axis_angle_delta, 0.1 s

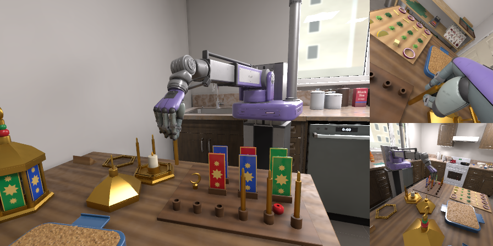R 811 29 1060, 0 0 -100, 97 22 0, 0, tips 15 40 121, 21 61 122, 4 49 121, -12 52 119, -28 53 107. Base. Camera 1231 412 1200, -76 -62 -19, -62 78 -6

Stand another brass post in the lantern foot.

position: -0.3 -5.7 1.7; rotation: -0.13 0.08 0.99 2.0; gripper: 0.0; thumb: 0.2 0.9 -0.4; index: 0.0 -0.8 -0.2; middle: 0.0 0.0 0.0; ring: 0.0 0.0 0.0; little: 0.0 0.0 0.0
base: 0.0 0.0 0.0
